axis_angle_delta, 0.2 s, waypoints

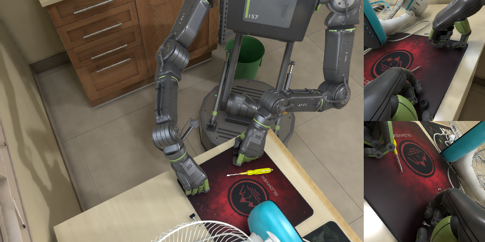R 673 -99 0, 9 -4 -100, 43 90 0, 9, tips 18 29 107, 18 64 108, 6 43 74, -10 40 66, -21 39 60. L 525 0 -1, 5 -42 -91, -99 -13 1, 19, tips 17 -23 106, 17 -70 107, 6 -44 74, -10 -40 66, -21 -39 60. Camera 1059 27 996, -51 -20 -84, -30 95 -4

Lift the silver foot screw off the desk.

right position: 0.2 0.1 -0.3; rotation: -0.41 0.69 0.60 0.9; gripper: 0.9; thumb: 0.0 0.0 0.0; index: 0.0 -0.1 0.0; middle: 0.0 0.0 -0.1; ring: 0.0 0.0 0.0; little: 0.0 0.0 0.0
left position: 0.0 0.0 0.0; rotation: -0.15 0.17 0.98 0.4; gripper: 2.0; thumb: 0.0 0.0 0.0; index: 0.0 0.0 0.1; middle: 0.0 0.0 -0.1; ring: 0.0 0.0 0.0; little: 0.0 0.0 0.0
